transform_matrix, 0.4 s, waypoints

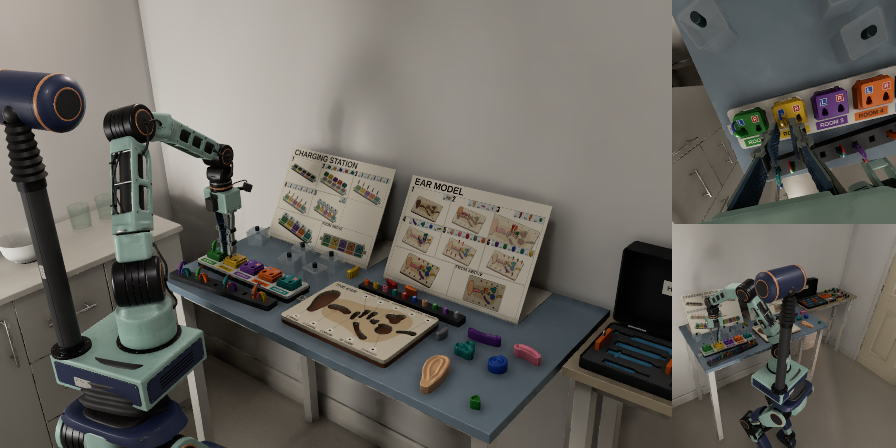R 495 94 78, -1 1 -100, -26 -96 -1, 18. Base. Camera -1003 -1048 935, 81 42 -40, 44 -90 -5
matrix: 0.965 -0.264 -0.006 0.495 -0.264 -0.965 0.011 0.094 -0.009 -0.010 -1.000 0.078; gripper: 0.018
base: 0.000 0.000 0.000

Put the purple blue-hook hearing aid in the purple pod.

matrix: 0.965 -0.263 0.003 0.460 -0.263 -0.965 0.003 0.134 0.002 -0.004 -1.000 0.122
